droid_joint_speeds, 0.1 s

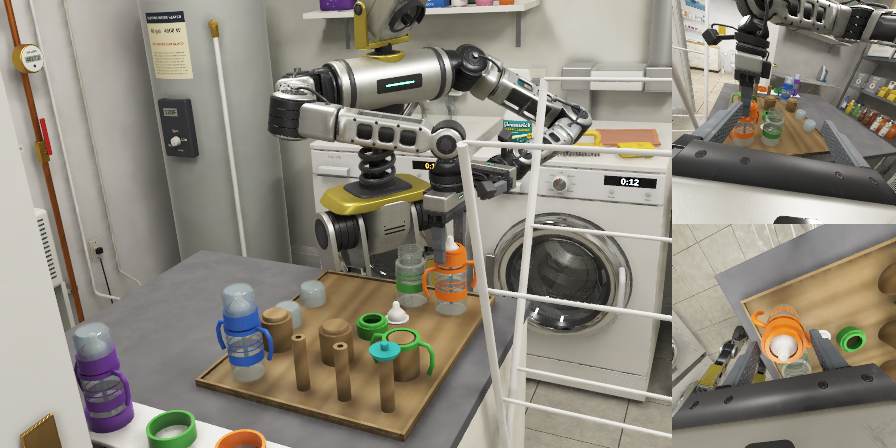R joints 94 28 -102 82 -85 80 23, 508 -132 136, 0 0 -100, 50 -87 0, 69. L joints 40 50 -72 123 1 4 -129, 376 -17 195, 33 -94 -1, -94 -33 0, 110. Torso joints 473. Base. Camera 1519 -789 655, -86 37 -36, 42 91 -8

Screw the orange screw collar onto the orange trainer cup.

[-0.05, 0.01, 0.07, 0.00, -0.05, 0.04, -1.74, 0.37, 0.00, 0.00, 0.00, 0.00, 0.00, 0.00, 0.00, 0.00, 0.000, 0.000, 0.000, 0.00]
